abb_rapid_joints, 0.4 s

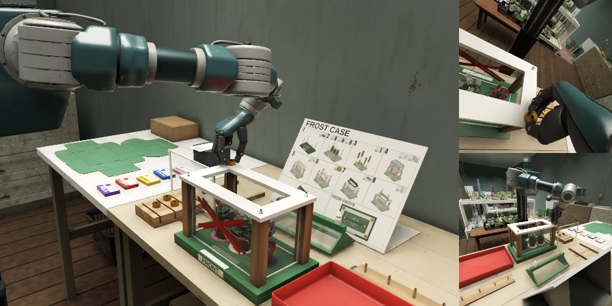R joints 84 18 -99 60 -57 96 59, 535 -34 213, 1 1 -100, -95 32 0, 17, tips 15 29 124, 24 63 125, 6 61 125, -10 40 62, -21 40 55. Torso joints 856. Base. Camera -129 -849 565, 60 74 -30, 78 -63 1
MoveAbsJ [84.0,17.6,-99.2,59.5,-57.3,95.8,59.1], vmax, fine, tool0;
g_MoveTo 17.3;
Set_thumb [15.4,29.3,124.3];
Set_index [24.1,62.5,125.1];
Set_middle [6.4,60.6,125.1];
Set_ring [-9.6,40.0,61.6];
Set_little [-20.7,39.6,55.0];
Set_torso [855.6];
Set_base [0.0,0.0,0.0];

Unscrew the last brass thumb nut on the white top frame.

MoveAbsJ [87.1,7.9,-105.7,60.0,-73.6,109.4,17.7], vmax, fine, tool0;
g_MoveTo 2.4;
Set_thumb [15.4,41.3,121.3];
Set_index [22.8,54.9,122.8];
Set_middle [6.4,55.6,123.1];
Set_ring [-9.5,40.9,57.0];
Set_little [-21.0,40.4,51.9];
Set_base [0.0,-0.1,0.0];
